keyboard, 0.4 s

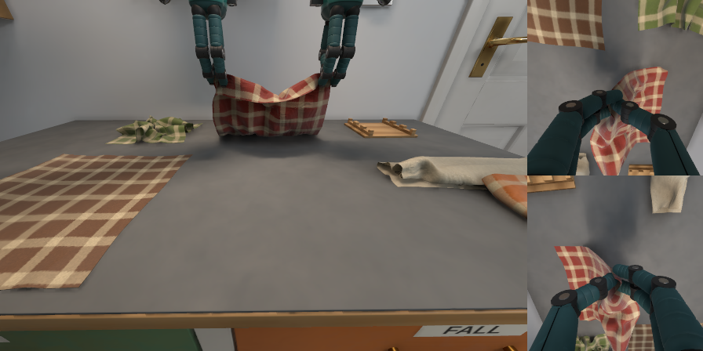R 118 18 389, -1 100 0, 1 0 -100, 0, tips 0 -5 142, 12 5 144, -12 7 145. L -84 17 387, 0 100 1, -1 -1 100, 0, tips 0 3 142, 12 1 142, -12 -7 145. Base. Head 0 30. Camera 336, 0 50 87, 100 0 0

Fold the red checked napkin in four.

R> d1 r3 s2 L> a1 r3 s2
